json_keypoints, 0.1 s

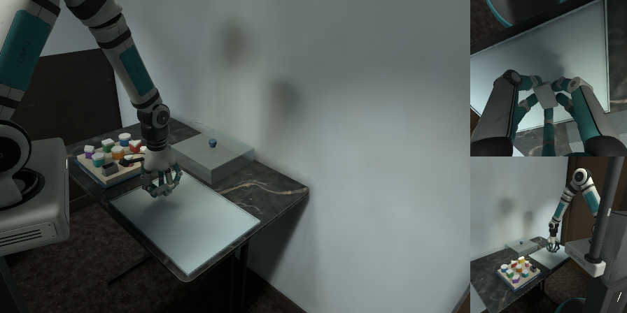R 402 176 835, 0 -1 -100, 78 62 0, 41, tips 0 -32 146, 19 -6 146, 12 16 146, -19 27 146, -24 -8 146. Base. Camera 255 -662 1455, 37 77 -51, 91 -41 4
{"arm": {"points": [401.7, 176.7, 955.0, 378.1, 156.9, 835.0, 426.0, 194.9, 834.9], "thumb": [0.0, -32.2, 145.9], "index": [19.3, -5.8, 145.6], "middle": [12.5, 16.4, 145.6], "ring": [-19.3, 26.7, 145.7], "little": [-23.9, -7.8, 146.4]}, "base": [0.0, 0.0, 0.000]}

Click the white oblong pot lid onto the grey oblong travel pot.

{"arm": {"points": [375.4, 222.5, 961.1, 357.2, 208.2, 841.1, 393.4, 237.1, 841.1], "thumb": [0.0, -22.7, 142.3], "index": [7.4, -3.8, 138.6], "middle": [3.8, 6.7, 138.9], "ring": [-11.6, 15.1, 140.2], "little": [-8.6, -2.9, 138.8]}}
